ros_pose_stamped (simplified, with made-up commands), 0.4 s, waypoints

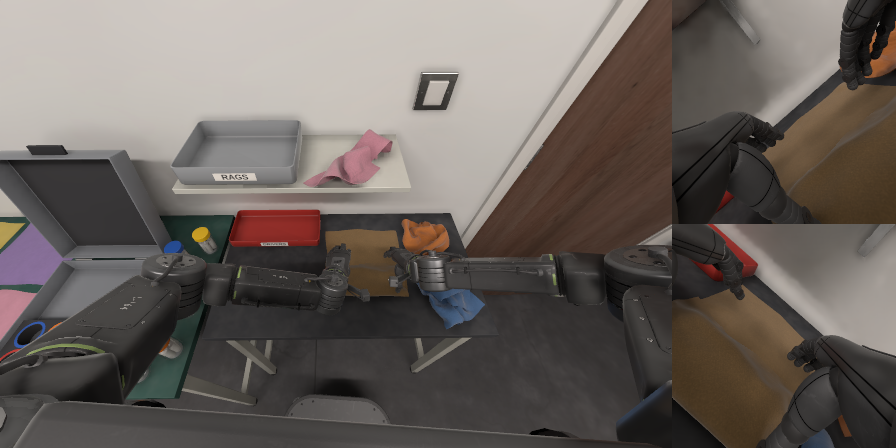R 480 -138 61, -2 12 -99, 98 20 0, 81, tips 12 -16 100, 18 95 101, 4 96 102, -10 96 99, -23 89 85. L 494 -4 56, 30 -10 -95, -95 5 -31, 81, tips 13 12 103, 18 -89 104, 3 -90 105, -11 -91 102, -24 -88 86. Base. Camera 130 4 707, 63 4 -78, 6 -100 0
right_pose: {position: {x: 0.4804, y: -0.1376, z: 0.0612}, orientation: {x: -0.632, y: -0.772, z: -0.040, w: 0.047}}
right_gripper: {position: 0.0806}
right_thumb: {thumb_x: 0.0123, thumb_y: -0.0161, thumb_z: 0.1002}
right_index: {index_x: 0.0176, index_y: 0.0947, index_z: 0.1007}
right_middle: {middle_x: 0.0035, middle_y: 0.0960, middle_z: 0.1024}
right_ring: {ring_x: -0.0105, ring_y: 0.0959, ring_z: 0.0986}
right_little: {little_x: -0.0229, little_y: 0.0893, little_z: 0.0847}
left_pose: {position: {x: 0.4941, y: -0.0041, z: 0.0557}, orientation: {x: -0.676, y: 0.719, z: -0.142, w: 0.076}}
left_gripper: {position: 0.0806}
left_thumb: {thumb_x: 0.0131, thumb_y: 0.0117, thumb_z: 0.1027}
left_index: {index_x: 0.0181, index_y: -0.0889, index_z: 0.1043}
left_middle: {middle_x: 0.0030, middle_y: -0.0905, middle_z: 0.1047}
left_ring: {ring_x: -0.0109, ring_y: -0.0908, ring_z: 0.1017}
left_little: {little_x: -0.0236, little_y: -0.0880, little_z: 0.0857}
base: {forward: 0.0000, left: 0.0000, turn_left: 0.000}

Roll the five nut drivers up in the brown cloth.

right_pose: {position: {x: 0.4761, y: -0.1259, z: 0.0453}, orientation: {x: -0.632, y: -0.773, z: -0.045, w: 0.042}}
right_thumb: {thumb_x: 0.0123, thumb_y: -0.0171, thumb_z: 0.0992}
right_index: {index_x: 0.0176, index_y: 0.0953, index_z: 0.1006}
right_middle: {middle_x: 0.0035, middle_y: 0.0965, middle_z: 0.1014}
right_ring: {ring_x: -0.0105, ring_y: 0.0969, ring_z: 0.0986}
right_little: {little_x: -0.0229, little_y: 0.0923, little_z: 0.0827}
left_pose: {position: {x: 0.4797, y: -0.0092, z: 0.0481}, orientation: {x: -0.685, y: 0.722, z: -0.092, w: 0.019}}
left_thumb: {thumb_x: 0.0131, thumb_y: 0.0159, thumb_z: 0.1006}
left_index: {index_x: 0.0181, index_y: -0.0945, index_z: 0.1013}
left_middle: {middle_x: 0.0030, middle_y: -0.0947, middle_z: 0.1026}
left_ring: {ring_x: -0.0109, ring_y: -0.0950, ring_z: 0.0996}
left_little: {little_x: -0.0239, little_y: -0.0936, little_z: 0.0821}
base: {forward: -0.0001, left: 0.0000, turn_left: 0.000}
